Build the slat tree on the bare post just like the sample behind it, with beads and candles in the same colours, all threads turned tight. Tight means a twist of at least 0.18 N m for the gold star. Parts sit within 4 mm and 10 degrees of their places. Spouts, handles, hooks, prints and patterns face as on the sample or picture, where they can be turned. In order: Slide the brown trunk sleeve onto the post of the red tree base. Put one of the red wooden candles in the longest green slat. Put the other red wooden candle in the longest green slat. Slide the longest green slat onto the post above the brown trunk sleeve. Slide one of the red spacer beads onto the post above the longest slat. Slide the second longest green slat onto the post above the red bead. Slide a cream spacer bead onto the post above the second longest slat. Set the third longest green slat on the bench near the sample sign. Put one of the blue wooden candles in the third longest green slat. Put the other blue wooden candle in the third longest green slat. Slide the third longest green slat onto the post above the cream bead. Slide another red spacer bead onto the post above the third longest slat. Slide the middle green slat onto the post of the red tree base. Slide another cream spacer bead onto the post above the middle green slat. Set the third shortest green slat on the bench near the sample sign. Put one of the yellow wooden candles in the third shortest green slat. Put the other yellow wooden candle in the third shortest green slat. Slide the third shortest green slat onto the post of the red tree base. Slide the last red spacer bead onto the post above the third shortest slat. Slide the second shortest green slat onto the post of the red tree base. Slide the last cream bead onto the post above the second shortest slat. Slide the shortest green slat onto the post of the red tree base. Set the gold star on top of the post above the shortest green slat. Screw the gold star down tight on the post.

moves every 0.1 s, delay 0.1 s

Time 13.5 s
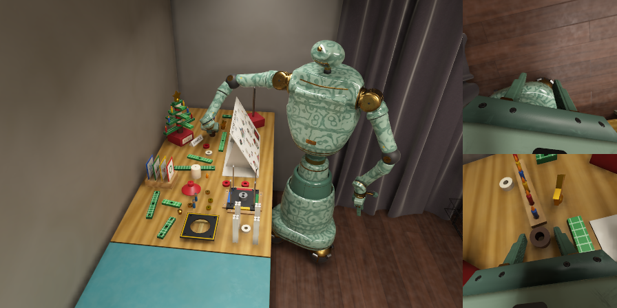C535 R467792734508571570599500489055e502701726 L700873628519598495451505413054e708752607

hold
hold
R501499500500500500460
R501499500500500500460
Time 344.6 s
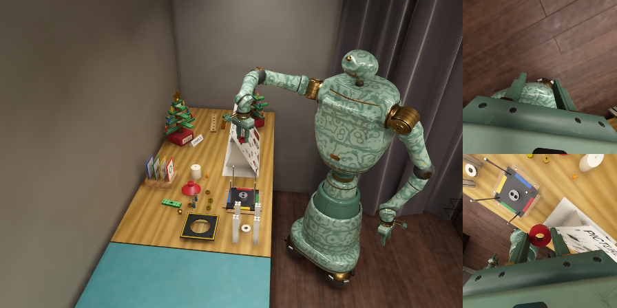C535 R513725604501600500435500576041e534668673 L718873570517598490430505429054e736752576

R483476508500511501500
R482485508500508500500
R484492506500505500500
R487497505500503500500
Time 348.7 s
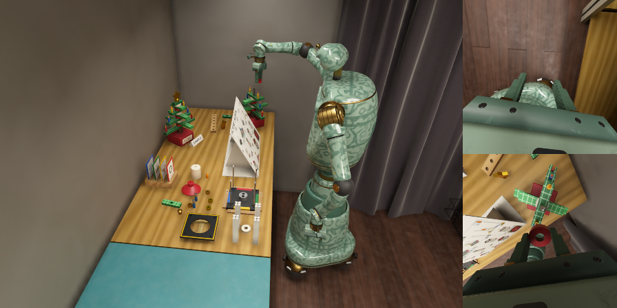C535 R543716763500600500548500588041e615665767 L615873557500598481404505526054e630752545

R500503503
R499507505500501500500
R498512506500502500500
R498515505
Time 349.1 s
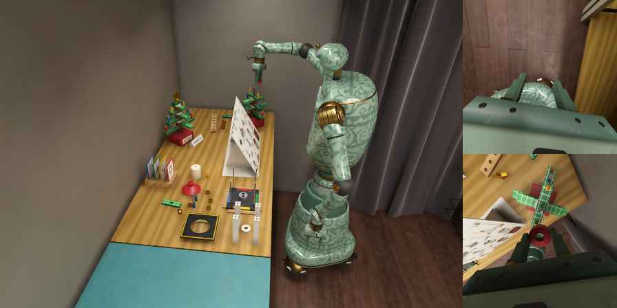C535 R542719765500600500550500587041e614667767 L615873557500598481404505526054e630752545

R499514503500501501500
R500511501
hold
hold
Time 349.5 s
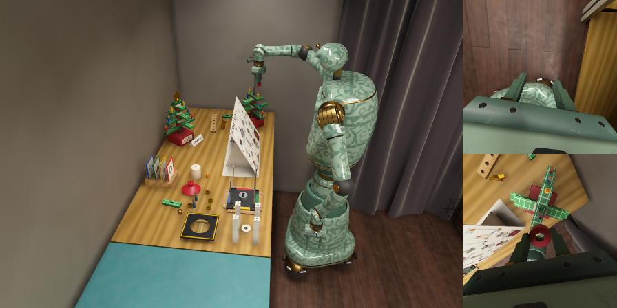C535 R542724766500600500550500586041e614669768 L615873557500598481403505526054e630752545

hold
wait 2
R496500505
R491501510
R488503512
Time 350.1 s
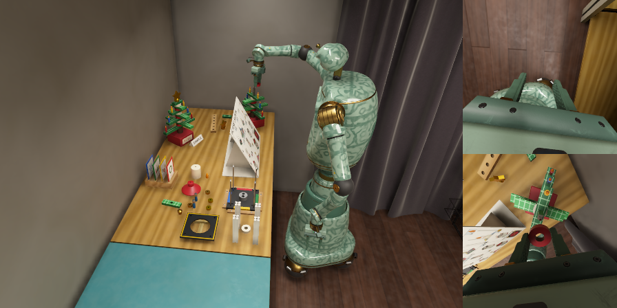C535 R540724768500600500550500586041e612669767 L615873557500598481403505526054e630752545

R488504512
R492507508
R497510503
R500511500500500500500
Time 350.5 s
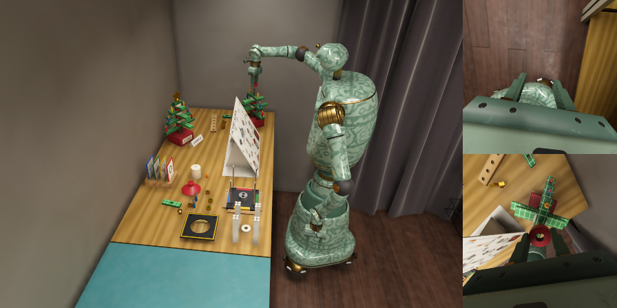C535 R536727771500600500550500586041e609671766 L615873557500598481404505526054e630752545

R501510500
R501510500
R500511500
R500516500
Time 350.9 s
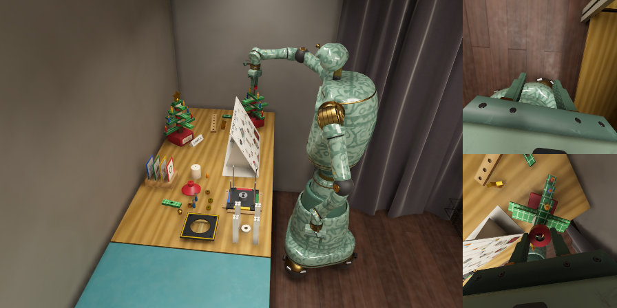C535 R537731771500600500550500586041e609673766 L615873557500598481404505526054e630752545

R500521500
R500522500
R500521499
R500516499
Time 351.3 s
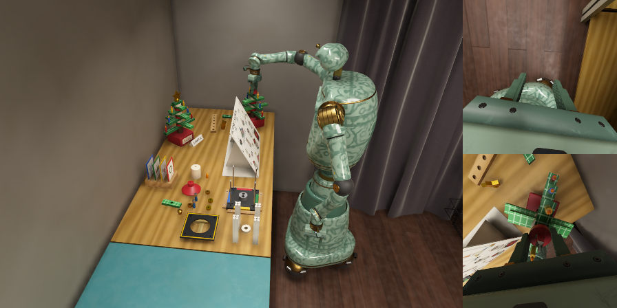C535 R537741771500600500550500587041e608678767 L615873557500598481404505526054e630752545

R500510500
R501505500
hold
hold
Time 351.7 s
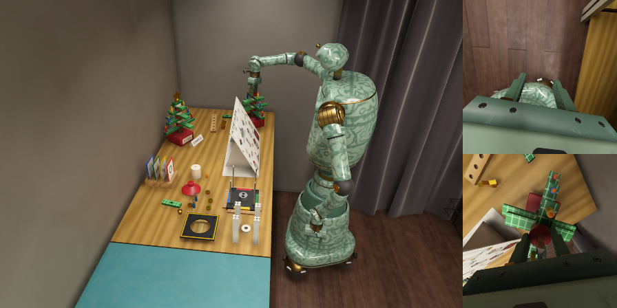C535 R537743771500600500550500587041e608679767 L615873557500598481404505526054e630752545

R500501500
R500500500500500499513
hold
hold
hold
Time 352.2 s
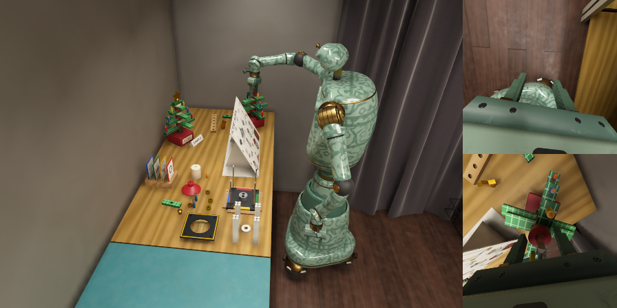C535 R536743771501600500550500587054e608679766 L615873557500598481403505526054e630752545

R501498500
R501491500
R501481500
R500467499
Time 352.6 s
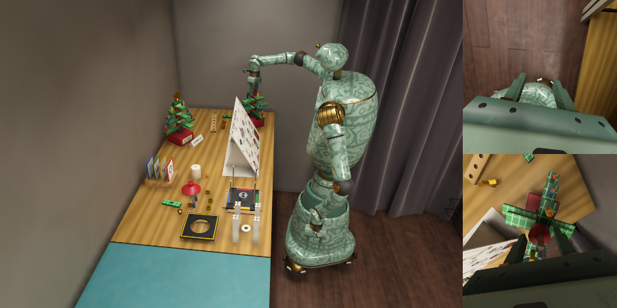C535 R537739771501600500550500587054e608677766 L615873557500598481404505526054e630752545

R501457500
R502454502
R503458506500501501500
R508469516500503501500
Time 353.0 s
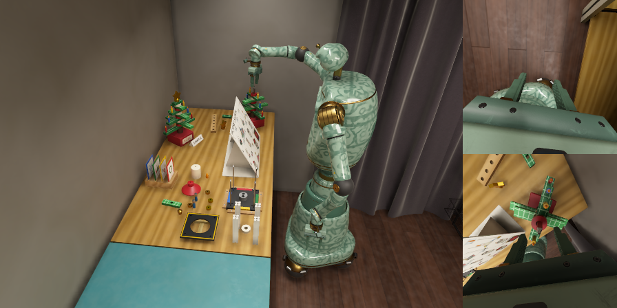C535 R537721772500600500551500586054e609668765 L615873557500598481404505526054e630752545

R513482526501506502500
R516495534502509503500
R516505535503511504500
R513511530503511503500
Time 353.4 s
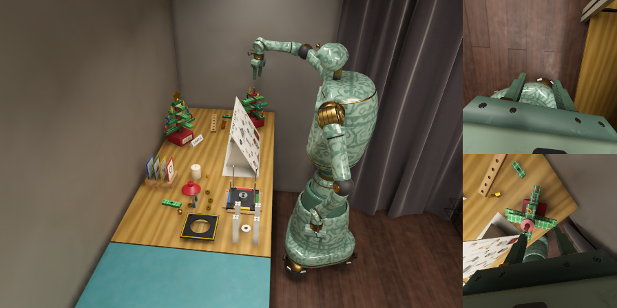C535 R543718785496600503561500579054e616668769 L615873557500598481404505526054e630752545

R510513522503509503500
R506511515502507502500
R504508509502505501500
R502504504
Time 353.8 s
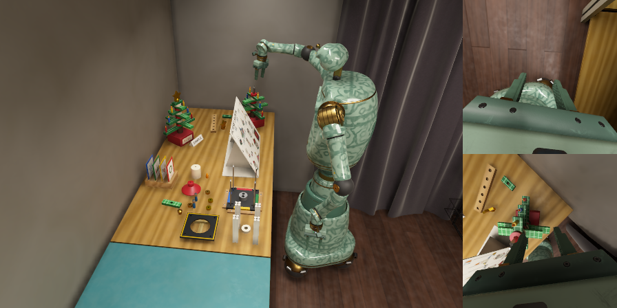C535 R546722792493600507569500573054e620671771 L615873557500598481403505526054e630752545

hold
hold
B500500501
R500500500 B501504508
B503511520
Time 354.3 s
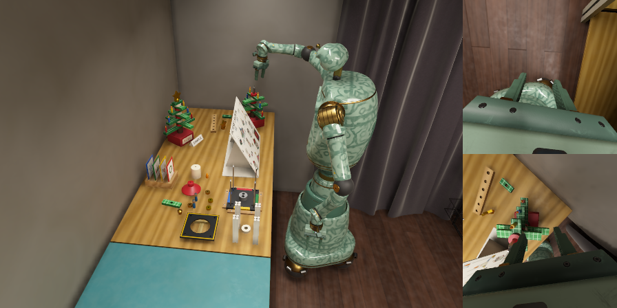C535 R545723792493600507569500573054e619671770 L615873557500598481403505525054e630752544

B505519535
B507526549
B508532560
B508536567
